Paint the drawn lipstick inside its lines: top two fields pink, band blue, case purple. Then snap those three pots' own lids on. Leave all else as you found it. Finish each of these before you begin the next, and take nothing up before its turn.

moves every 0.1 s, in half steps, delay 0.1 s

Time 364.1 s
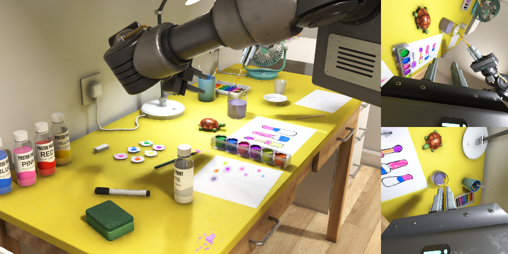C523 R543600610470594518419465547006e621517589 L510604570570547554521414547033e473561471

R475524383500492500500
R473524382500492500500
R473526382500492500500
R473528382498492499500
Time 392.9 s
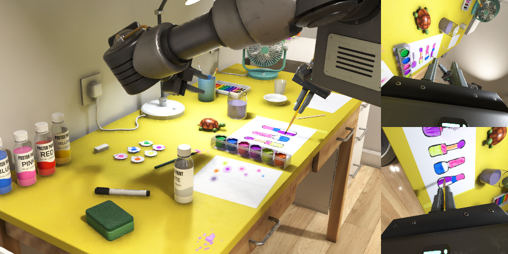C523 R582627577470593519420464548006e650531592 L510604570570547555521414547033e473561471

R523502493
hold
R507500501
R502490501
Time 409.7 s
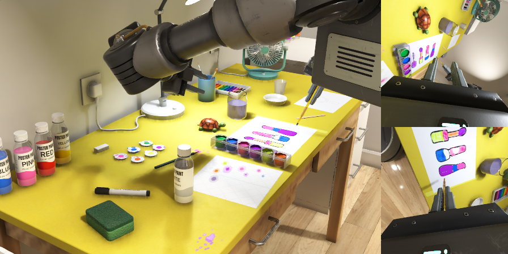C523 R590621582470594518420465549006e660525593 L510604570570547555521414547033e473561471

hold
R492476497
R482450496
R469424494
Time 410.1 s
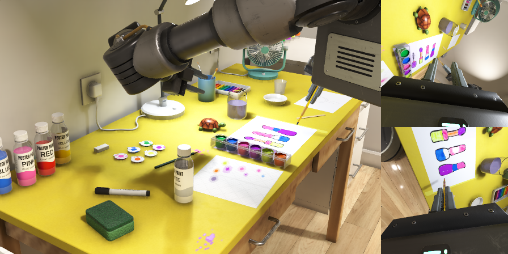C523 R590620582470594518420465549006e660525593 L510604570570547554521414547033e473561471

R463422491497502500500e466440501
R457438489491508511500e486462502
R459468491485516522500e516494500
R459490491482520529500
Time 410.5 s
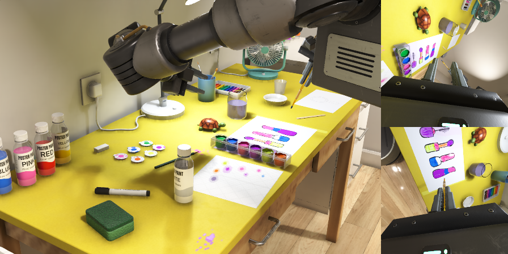C523 R583606581468593517422464551006e656515593 L509604569570546555521414547033e473561471

R458502492481522531500
R456506491479522529500
R455506490478522531500
R456504491481522531500
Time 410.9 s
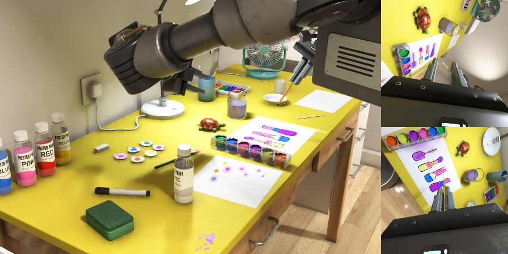C523 R575605579453587511438458566006e661520593 L510604570570547554521414547033e473561471

R458504492481522531500
R458504492481522531500
R458506492480522532500
R458504492481522531500
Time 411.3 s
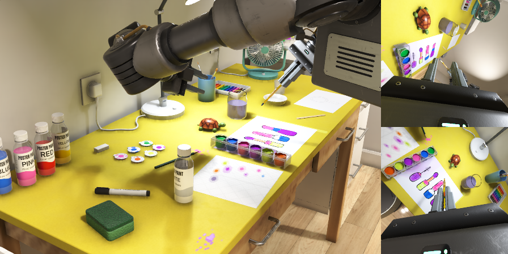C523 R566606577437578508458458580006e665530592 L510604570570547555521414547033e473561471

R458504492481520531500
R458504492481520531500
R459504493481522531500
R459502493481522531500e497556485
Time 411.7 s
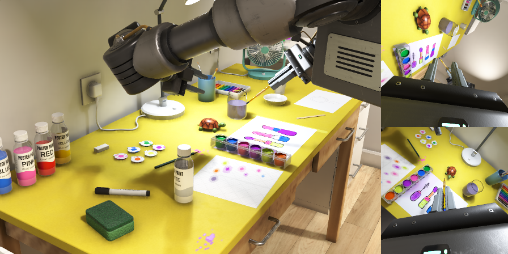C523 R558607576424564509478462590006e668541589 L510604570570547555521414547033e473561471

R459502493481522531500
R459504493481522531500
R459504493481522531500
R461502495481522531500
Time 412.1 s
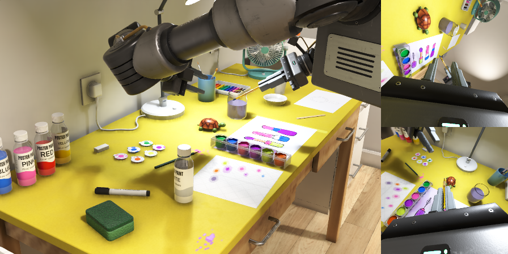C523 R550608575414549513499472596006e667552586 L510604570570547555521414547033e473561471

R462502493481522531500
R461502495481522531500
R461504495481522531500
R461504495479522529500
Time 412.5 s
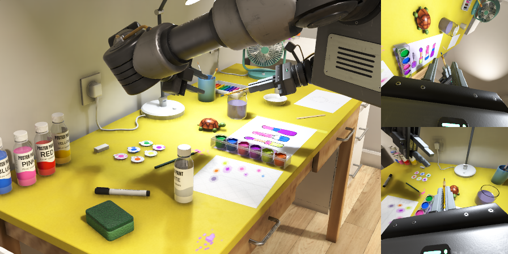C523 R542608574408533521518487598006e663565580 L510604570570547555521414547033e473561471

R461504495479522529500
R462502496482522529500
R464504494482522529500
R464504497481522531500e451558446
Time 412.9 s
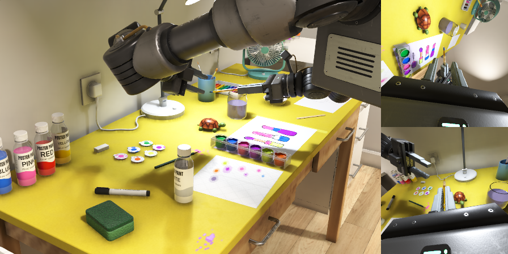C523 R534609573407518531533505594006e656578572 L510604570570547555521414547033e473561471

R464502497479522529500e448554446
R471502498483520525500e454544451 L503504500
R478504495488516518500 L507508498
R488502499494508511500
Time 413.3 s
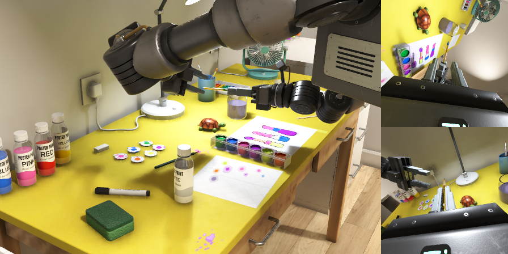C523 R527610573410505543543524587006e647589562 L510604570570547555521414547033e473561471

hold
hold
R500500500500500500500 L500500500498500499500
hold
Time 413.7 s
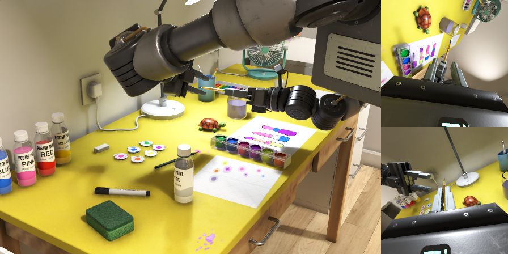C523 R526610573411502546545529585006e644591559 L510605569570547555521414547033e474562471

hold
hold
L509504507
L520510516
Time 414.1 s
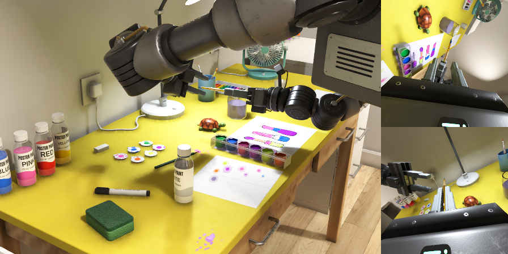C523 R526610573411502546545529585006e644591559 L510605569570546554520414547033e474561471

L533518526
L538522530
L536520529
L527516524
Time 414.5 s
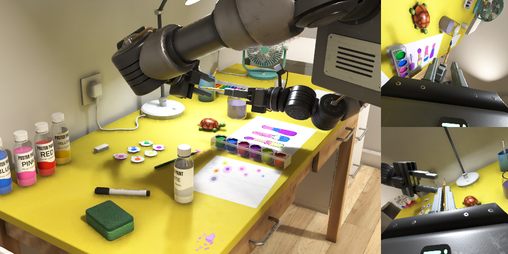C523 R526610573411502546545529585006e644591559 L516608574570546554520414547033e478563475

L513508513
hold
hold
L498500499500500500467
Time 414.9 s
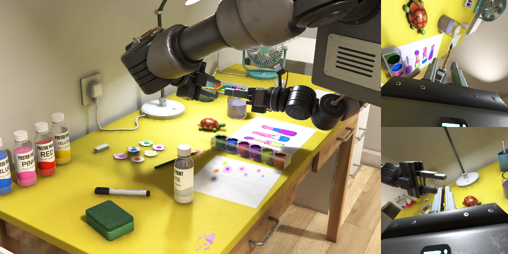C523 R526610573411502546545529585006e644591559 L519610577570546554520414547033e481563479

hold
hold
hold
hold
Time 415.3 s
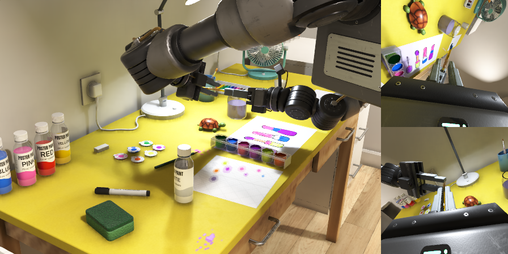C523 R526610573411502546545529585006e644591559 L519610577570546554520414547012e481563479

L501500498
hold
hold
R500498500500500500527
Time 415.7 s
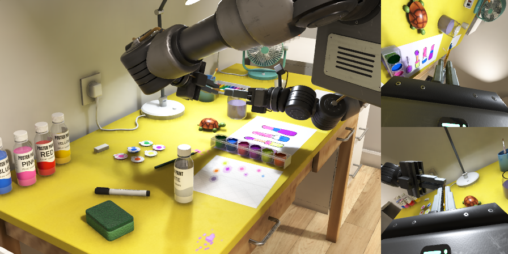C523 R526610572411502546545529585006e644591559 L519610577570546554520414547008e480563479

hold
hold
R500500500
hold
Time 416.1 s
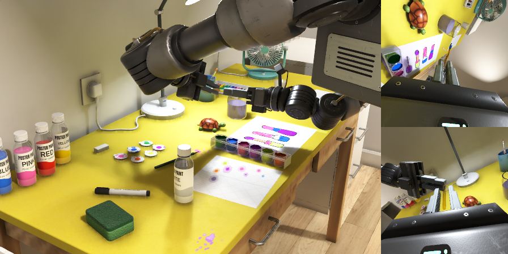C523 R526610573411502546545529585028e644591559 L519610576570546554520414547008e480563478

hold
R504500498
R520500491
R542498479
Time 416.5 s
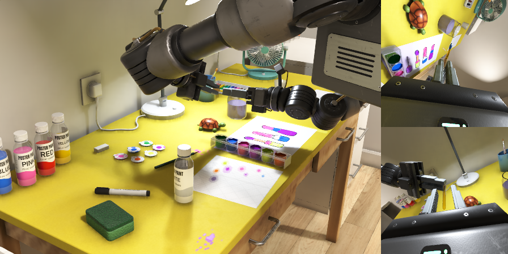C523 R526610572411502546545529585033e645591559 L519610577570547554520414547008e480563478

R566498468
R584496465 L500500497502500501500
R590496482 L488502486501506506500
R587492510498500499500 L475506473499514512500
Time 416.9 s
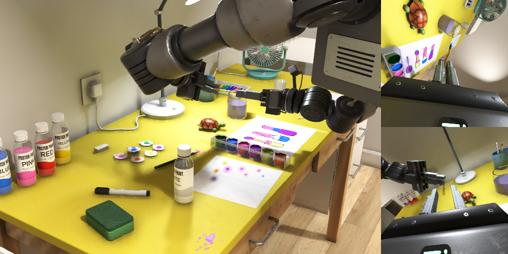C523 R537610567411503546545529585033e654592558 L519610576570546554521414547008e480563478

R579490542e575460531 L458510459496524518500
R577490561498502496500e574448538 L450516447497530520500
R577488574498502496500e574440538 L443516440495534522500
R574486571498502496500e572440534 L443516437496534525500
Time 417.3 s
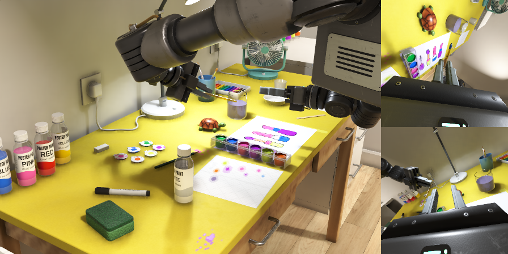C523 R554608573411504546545529584033e670586562 L512612569572554544535418544008e477556480

R562488560 L440512437496534525500
R548492546498500499500 L440514437496534525500
R527496527498500499500 L439514439496534525500
L439516439495534526500
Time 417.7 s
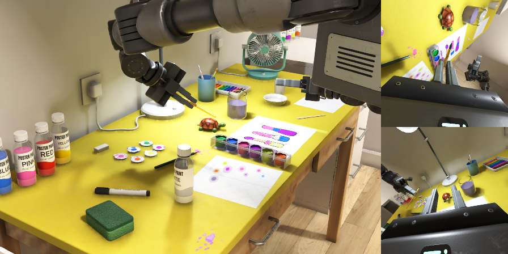C523 R567606585412507547547529584033e682576567 L500615557570566526557426535008e476545485

L439514439495534526500
R500498500 L437514438496534525500
L439514439494534523500
L437514438494534523500
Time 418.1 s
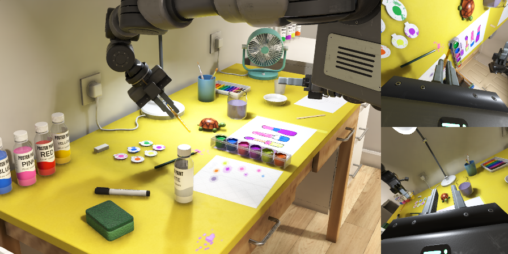C523 R568606586412507547547529583033e683575568 L488618545561578510575438522008e477537489

L438512440496534525500
L436514439496536525500
L436514439496534525500
L435514441496534525500
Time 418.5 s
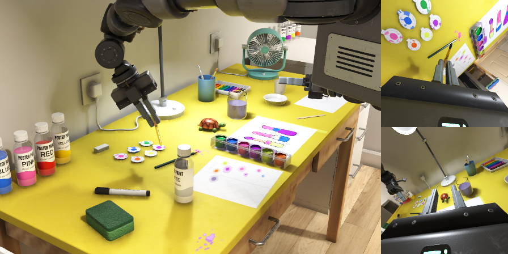C523 R568605586412507547547529583033e684574568 L476621534548587494588452504008e476532489

L435514441496534525500
L435512441496534525500
L435512441496534525500
L435510444496532525500e479492475
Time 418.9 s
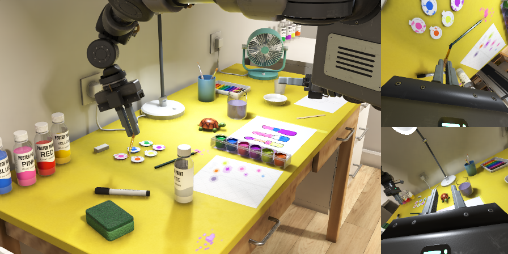C523 R568605586412507547547529583033e684575568 L463623522530594483593467484008e473528487

L432510444496534525500e478496473
L433510442496534525500e472498468
L433510442496534525500e471492462
L434510445496534525500e474494459
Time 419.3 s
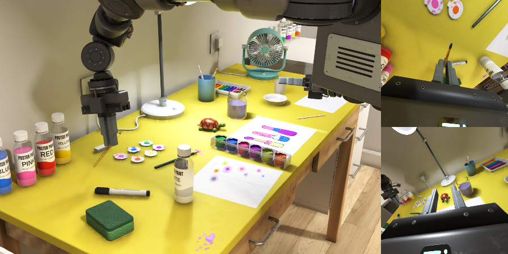C523 R568606586412507547547529583033e684575568 L449626511510596475591481463008e469526481

L434512445496534525500e474498456
L437514448497532523500e472502458
L448524456497528520500e480512464
L458536467498522516500e488526473
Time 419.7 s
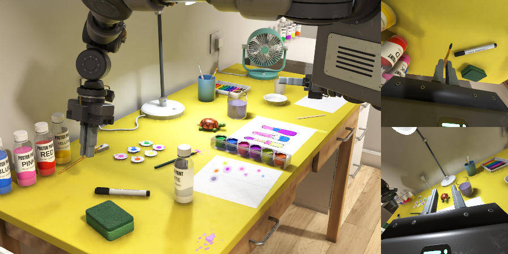C523 R568605586412507547547529583033e684574568 L436628500488596473583495444008e463525473

L473554479497514510500e500552487
R500500500 L486566489e509564495
L497566495
L500552500
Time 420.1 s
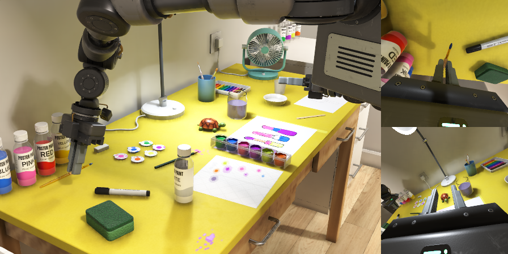C523 R568605586412507547547529583033e684575568 L430638495478594473576499435008e462534470

L500528503
L502512501
hold
hold
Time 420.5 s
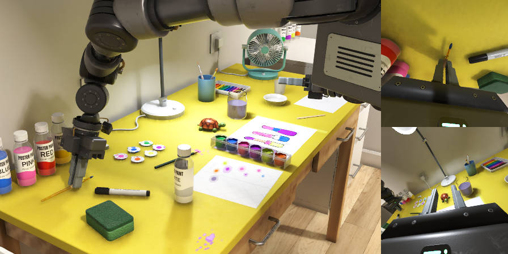C523 R568606586412507547547529583033e684575568 L430645495478594473576500435008e465540471

L500502500
L500506500
L501510498
L501512498
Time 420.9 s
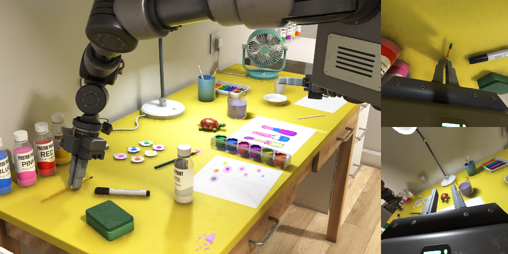C523 R568606586412507547547529583033e683575568 L430645495478594474576500435008e465541471

L500512500
L500514500
L500500500
hold
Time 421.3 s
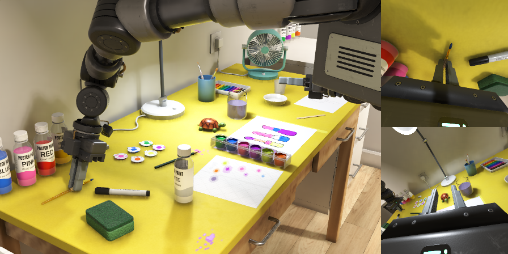C523 R568605586412507547547529583033e683575568 L430646495478594473576500435008e466542472

hold
hold
hold
hold
